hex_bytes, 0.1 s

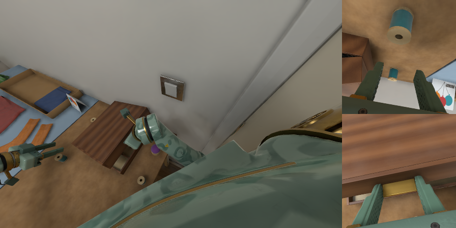R -167 465 210, -51 81 27, 44 -3 90, 50. L -545 538 180, 30 74 61, -90 0 44, 49. Base. Camera 619, 0 82 57, 100 0 0

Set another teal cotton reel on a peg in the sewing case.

8008008008008008009A076B82587382180C8438ED800800800
